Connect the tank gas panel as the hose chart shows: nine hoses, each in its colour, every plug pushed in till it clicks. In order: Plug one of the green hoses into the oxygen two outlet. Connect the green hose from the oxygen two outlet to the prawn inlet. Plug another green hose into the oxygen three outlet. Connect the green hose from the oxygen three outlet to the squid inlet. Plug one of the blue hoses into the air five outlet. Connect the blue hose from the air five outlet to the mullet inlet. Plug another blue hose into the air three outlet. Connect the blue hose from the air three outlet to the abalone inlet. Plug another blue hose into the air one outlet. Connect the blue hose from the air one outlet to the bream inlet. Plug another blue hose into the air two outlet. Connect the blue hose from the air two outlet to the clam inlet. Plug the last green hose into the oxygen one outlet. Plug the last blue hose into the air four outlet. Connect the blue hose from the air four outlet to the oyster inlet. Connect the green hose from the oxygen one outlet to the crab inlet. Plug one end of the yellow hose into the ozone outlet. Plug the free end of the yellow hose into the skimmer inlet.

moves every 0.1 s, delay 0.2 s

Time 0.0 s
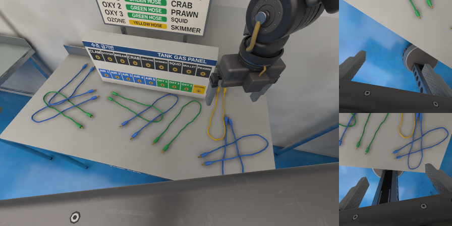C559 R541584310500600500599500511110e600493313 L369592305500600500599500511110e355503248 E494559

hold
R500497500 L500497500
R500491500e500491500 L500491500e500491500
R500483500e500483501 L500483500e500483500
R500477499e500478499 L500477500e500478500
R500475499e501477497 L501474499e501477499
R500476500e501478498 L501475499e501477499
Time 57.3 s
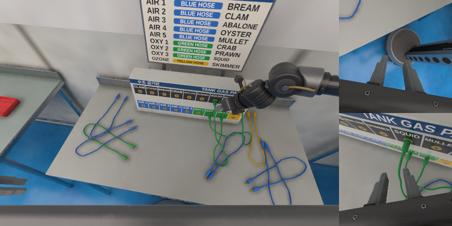C554 R558643355468587537586510550029e633563304 L380643276554584510560470425030e344530234 E500554

R506513462502465496500
R506513462503466496500
R506514462504465497500
R507514463504466498500
R507515463504466498500
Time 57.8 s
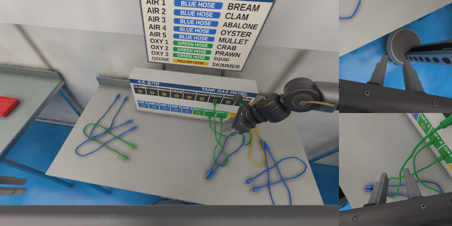C554 R561650334457589517538501592029e641564295 L380643276554584510560470425030e344529234 E500554

R506516463505466499500e504503493
R505517464505466499500e503502496
R504519466505466500500e499505500
R503523469504466501500
R499530474503467501500
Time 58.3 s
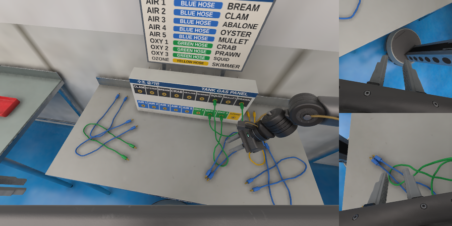C554 R564659314454589496475491596029e643566291 L380642276554584510560470425030e344529234 E500554

R494535479503469501500
R492531487502476502500
R493524493501484501500
R497513497501492500500
R499504498500498500500
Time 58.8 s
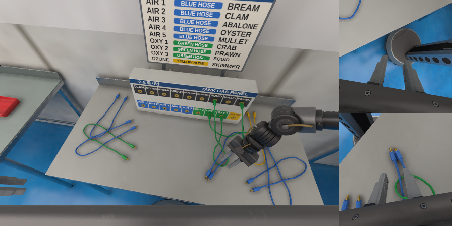C554 R562675304458588478432486572029e635575299 L380643276554584510560470426030e344529233 E500554

hold
hold
hold
R500500501
R501493498500499500500
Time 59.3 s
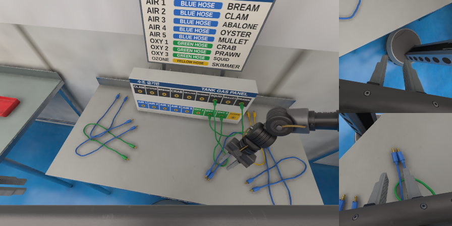C554 R561676304459588477431486571029e634576299 L379643276554584510560470425030e343529234 E500554

R502480494500498500500
R496475488499493499500
R486480482498485496500e482486524
R480494491498478491500e457492544
R481512512498473487500
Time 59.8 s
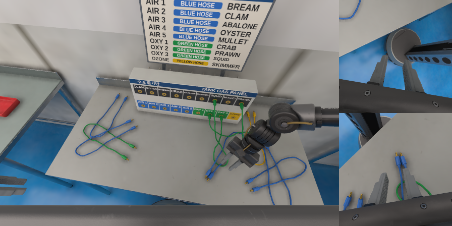C554 R559667299464589472423488562029e632571304 L379642276553584510560471425030e343529234 E500554

R483528523497472488500
R486538521496475492500
R491538510495481498500
R496531498494490502500
R499519494495497503500
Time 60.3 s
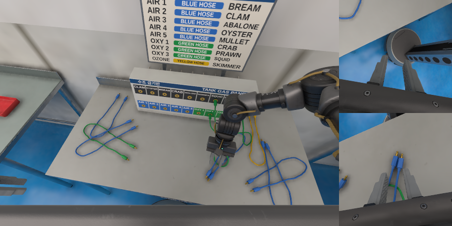C554 R552681306494590456402504522029e600578323 L380643275554584509560470426030e344529233 E500554

R500508497
R500502500500500501500
hold
hold
R500487502
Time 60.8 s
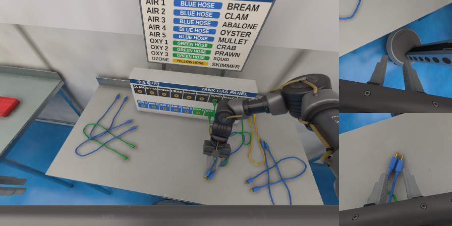C554 R551687305493587452402502519029e596582323 L380643276554584510560470426030e344529234 E500554

R500473502501502500500
R499465494503506501500
R501466485504512502500
R508482489505520502500e544491480
R516504497505526502500e545502473
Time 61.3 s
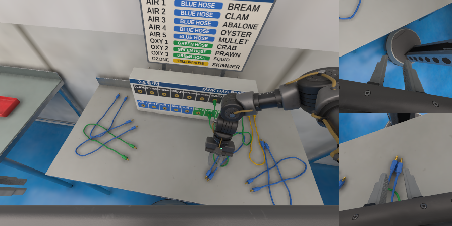C554 R550673302488589457404500528029e607574321 L380643276554584510560470426030e344529234 E500554

R515522500504526501500
R509531500504522501500
R502529498503514501500
R497522497501507500500
R496512498
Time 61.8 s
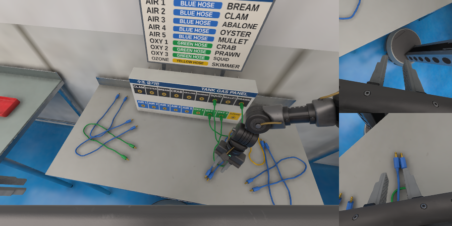C554 R555683301471592472423495563029e622581308 L379642276554584510560470426030e343529234 E500554

R498503500500501500500
R500500500
R501500500
hold
hold
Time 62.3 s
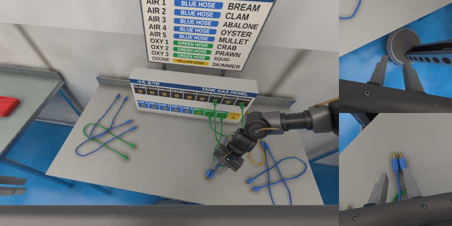C554 R555686301470592473425495566029e622583308 L380642276554584510560470425030e344529234 E500554

hold
R500499500
hold
hold
hold
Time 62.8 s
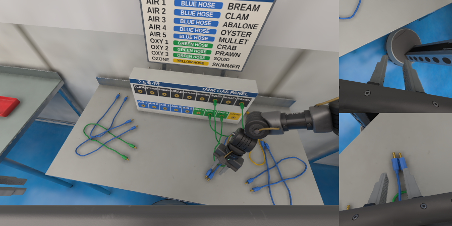C554 R555686301470592473425495566029e622583308 L380643276554584510560470425030e344529234 E500554

R500500500500500500490
hold
hold
hold
R503503502
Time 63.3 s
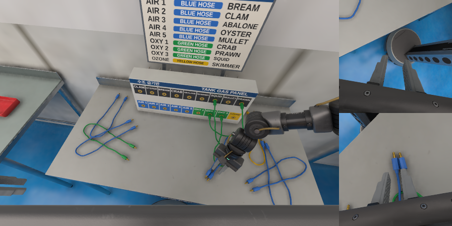C554 R555686301470592473425495566019e622583308 L380643276554584510560470426030e344529234 E500554

R509510508501501500500
R510515509
R505518504500501500500
R501519501
R500517500
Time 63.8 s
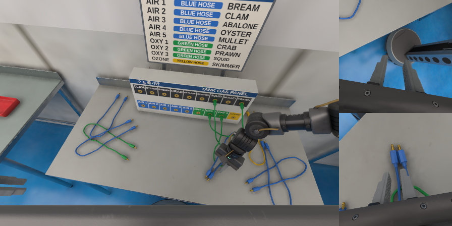C554 R558692304470592474425495566019e621586307 L379642276554584510560470426030e344529234 E500554

R500513500
hold
R500501500
hold
hold
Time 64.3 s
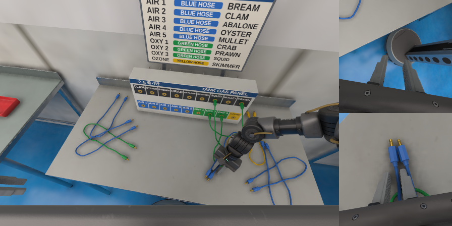C554 R558697304470592474426495567019e620590306 L380642276554584510560470425030e344529234 E500554

R499500500500500500518
R498499501
R497499501500500501504
R496500499
R497500496
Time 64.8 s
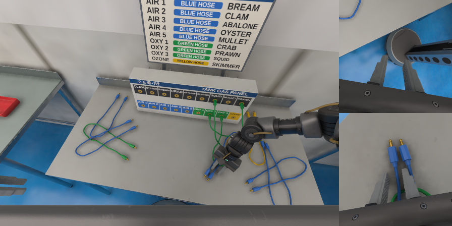C554 R557697304470592474426494567037e619590307 L380643276554584510560470426030e344529234 E500554

R496500495
R496500495
R496500496e496500503
R496500496
R496500496
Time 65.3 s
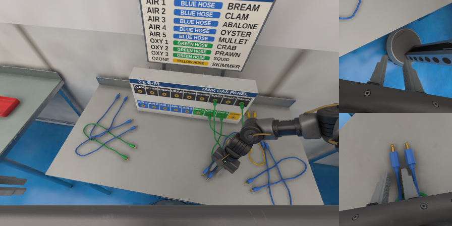C554 R555697302469592474426494567023e619590307 L380643276554584510560470425030e344529234 E500554

R497500495
R497500495
R496500496
R496500496
R496500496
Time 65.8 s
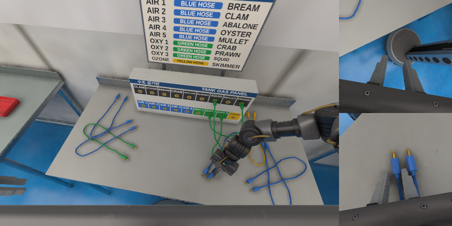C554 R553697300469592474426494567023e618591307 L380643276554584510560470425030e344529234 E500554

R497500496
R497500497
hold
hold
R500500500500500500496
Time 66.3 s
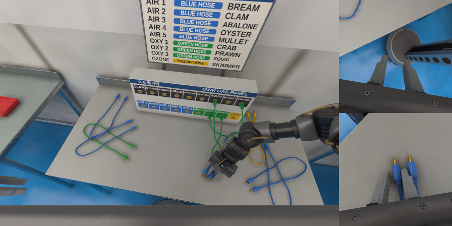C554 R551697298469592474426494567023e617592307 L380643276554584510560470425030e344529234 E500554

hold
R500501500
hold
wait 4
R501500500500500500480
hold
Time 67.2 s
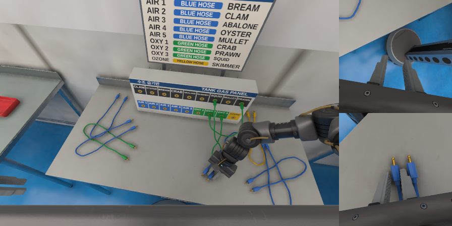C554 R551698298469592474426494567019e617592307 L380643276554584510560470426030e344529234 E500554

hold
hold
hold
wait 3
R509491510499501499500
R517480518499503499500
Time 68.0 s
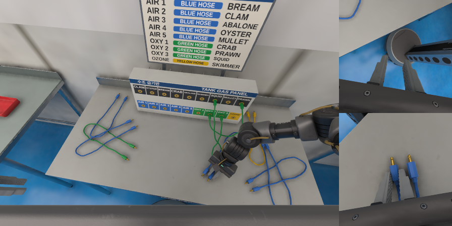C554 R551698298469592474426494567014e617592307 L380643276554584510560470425030e344529234 E500554

R512463512497509499500
R503450502495516498500
R494447499494523498500e519471496
R486451503494528499500
R480465513495532500500
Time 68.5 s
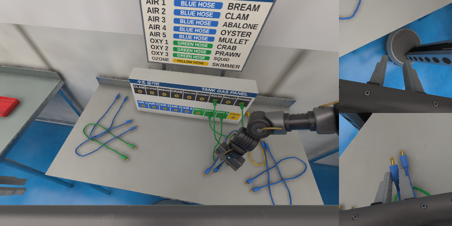C554 R555680303467591475439500579014e627579305 L379643276554584510560470426030e343529234 E500554

R477480524497535500500
R475492531498536501500
R474499534499536501500
R474503536500536501500e485511509
R474505537501536500500
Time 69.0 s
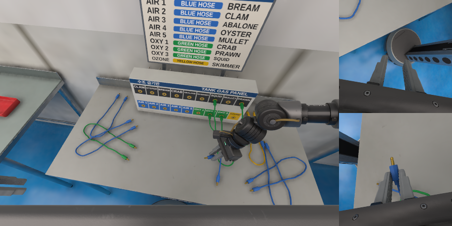C554 R544667314457590494498506600014e628578305 L380643276554584510560470426030e344529234 E500554

R475506538502536500500
R475506538502535500500
R477506538501535499500
R478507538501536499500
R480508537501536499500e456512519
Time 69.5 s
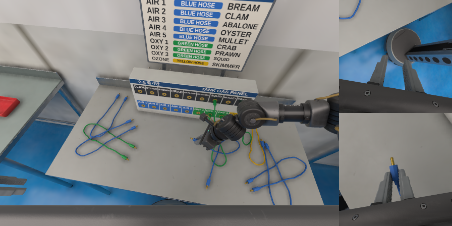C554 R530670334462590523561505579014e613586313 L380643276554584510560470425030e344529234 E500554

R482509538501536499500e452511518
R486510538502536499500e450512514
R492512537501535498500e451513510
R502515537501534498500e456514505
R508518536501531498500e461513502
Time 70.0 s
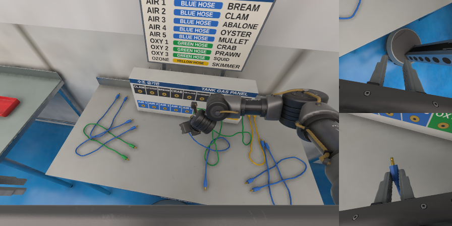C554 R521675355486589542597504524014e589593321 L380643276554584510560470426030e344529234 E500554

R508518529501521498500e471509500
R505515522501510499500e480505500
R502509512500504499500
hold
hold
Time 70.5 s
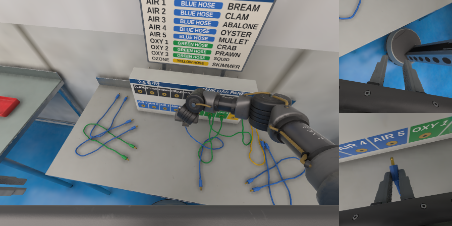C554 R523683370506589545599501484014e575597321 L380643276554584510560470426030e344529234 E500554

R501500500
hold
hold
hold
hold
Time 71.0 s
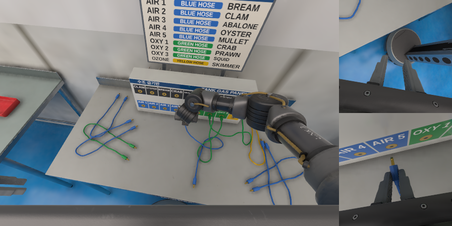C554 R523684371506589544599501484014e574597321 L380643276554584510560470426030e344529234 E500554

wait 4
R502502502501500500500
R504504504
R504504506
R503502506
R502501507
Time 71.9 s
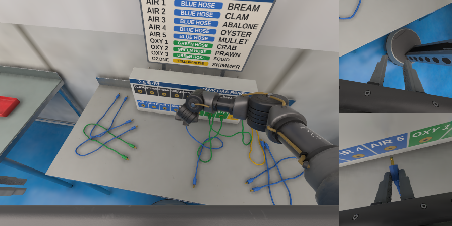C554 R524685372506589545599501484014e575597321 L380643276554584510560470425030e344529234 E500554

R502500508
R502499508
R501499509
R502500510
R503500511
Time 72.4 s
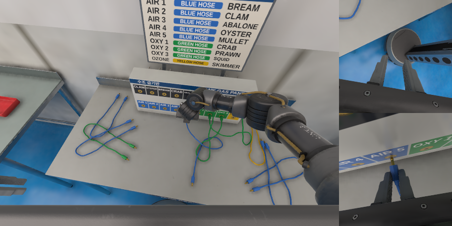C554 R525685377506589545599501484014e574597321 L380643276554584510560470425030e344529234 E500554

R503500512
R503500513
R504500514
R504500516
R504500516503501500500
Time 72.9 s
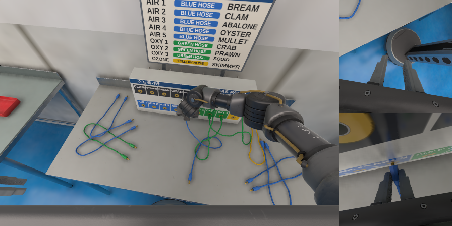C554 R525685380506590543599501485014e572596323 L380643276554584510560471425030e344529235 E500554

hold
hold
hold
R502500505
R501500500
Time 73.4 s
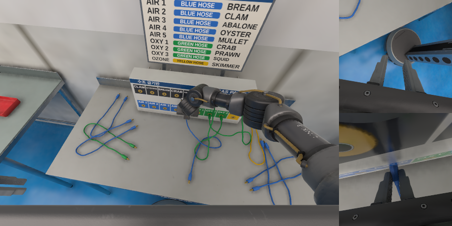C554 R525685381506590544599501485014e571596323 L380643276554584510560471425030e344529235 E500554

R501500498
hold
hold
R501500499500500500516
hold
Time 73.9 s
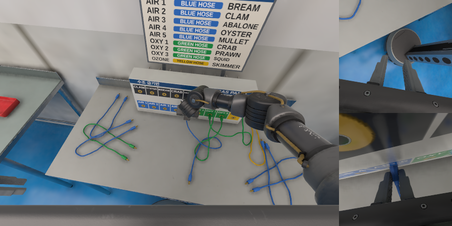C554 R525685380506589546599502484014e573596322 L380643276554584510560470425030e344529234 E500554

hold
hold
R499497498
R497487492500496500500e508491504
R494476486500489500500
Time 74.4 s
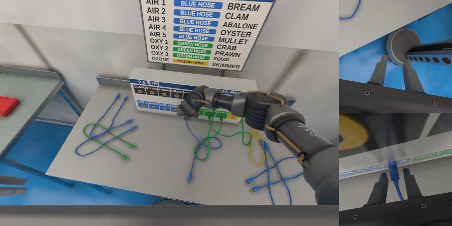C554 R525685379506589546599502484030e573596322 L380643276554584510560470425030e344529234 E500554

R492472480500480500500
R490475475499471500500
R492482471499467500500
R495487470499466501500e534483498
R498491468499465501500
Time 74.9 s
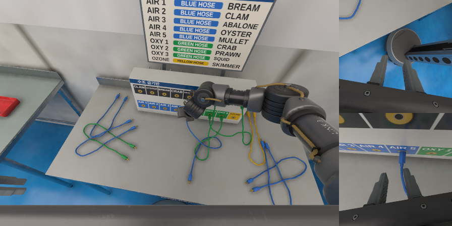C554 R521672368487589544597501525030e588588323 L380642276554584510560470425030e344529234 E500554

R499493468499465500500
R501495467499465500500
R502495467499466501500
R502496466499465501500e519488496
R503496466499465500500e513488498
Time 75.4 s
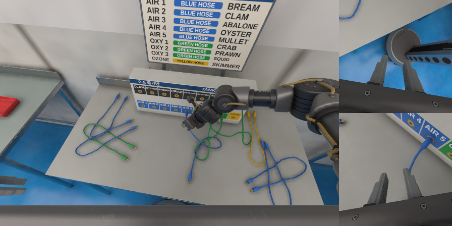C554 R521668351464589526562502578030e603582320 L380643276554584510560470425030e344529234 E500554

R504497466499466500500e509489499
R504497466499466500500e507489500
R504497467500465500500e503489502
R505498466500465500500e498489504
R506499466499466500500e494489506
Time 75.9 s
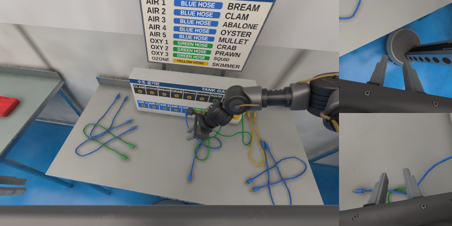C554 R523666332455589499502502600030e608576320 L380643276554584510560470425030e344529234 E500554

R506501467499466500500
R506503469499466500500
R506506469499466500500
R505511471500466500500
R504517472500467500500
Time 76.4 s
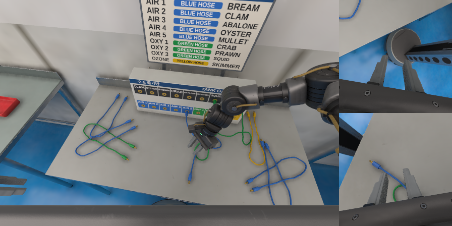C554 R526668314465589471441503581030e602572324 L380643276554584510560470426030e344529234 E500554

R503528476500468500500e462510510
R502537481499471500500
R500535487499477501500
R500526491500484501500
R500513496501492500500
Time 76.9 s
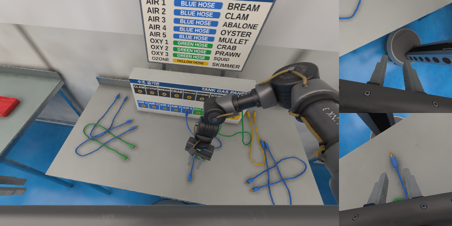C554 R528683303485589456407503537030e583579327 L380643276554584510560470426030e344529234 E500554

hold
hold
hold
R498514494501499500496
R495527487502498500500e495527491
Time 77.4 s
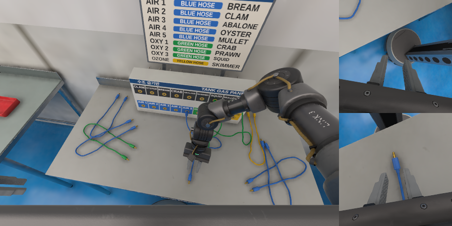C554 R527686302488589456405502530030e580581327 L380643276554584510560470425030e344529234 E500554

R496526487e496528490
R498517491
R499510495501500500500
R500506497
R500503499
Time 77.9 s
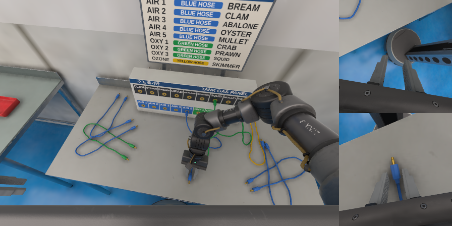C554 R526697297489590457404502528026e577591324 L380642276554584510560470425030e344529234 E500554

hold
hold
R500499500500500500474
hold
hold
hold
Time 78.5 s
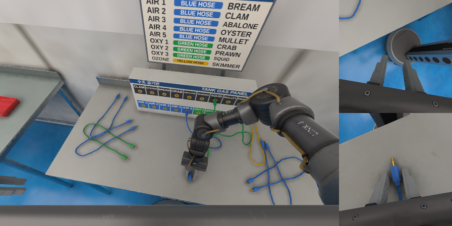C554 R526698296489590457404502528026e577591324 L380642276554584510560470425030e344529234 E500554

hold
hold
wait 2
R498484500500503499500
R495467500499508497500
R492459500498518495500
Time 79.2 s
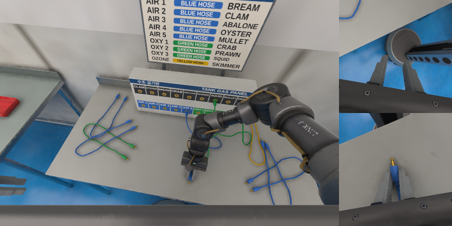C554 R526697296489590457404502529014e578590324 L380642276554584510560470426030e344529234 E500554

R491459500498527494500
R499463507498533495500
R509470515498535497500e544485493
R517477520499535499500e549486488
R521479524499536500500
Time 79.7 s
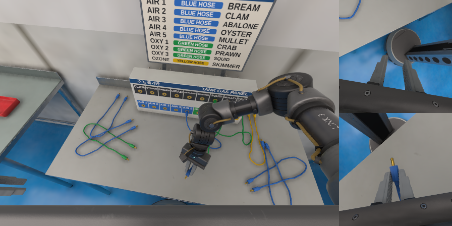C554 R524676299479590463427511567014e594581324 L380643276554584510560470425030e344529234 E500554

R524480525499536500500
R525480526500535500500
R525481527501535500500
R525482527501535500500
R527481527500535499500e532487478
